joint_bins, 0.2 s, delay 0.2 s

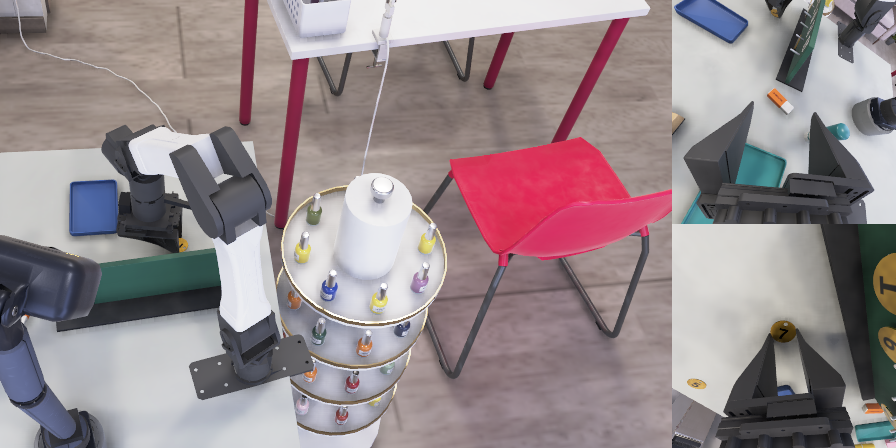R joints 19 12 117 51 90 -49, 330 -241 813, 0 0 -100, -93 37 0, 31. L joints 9 -5 141 37 34 112, 276 101 901, -5 -83 -56, -98 -6 18, 75. Camera -519 -63 2046, 52 -30 -80, -35 -93 13

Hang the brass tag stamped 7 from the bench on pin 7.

131 128 122 134 128 142 83 128 128 128 128 128 128 255
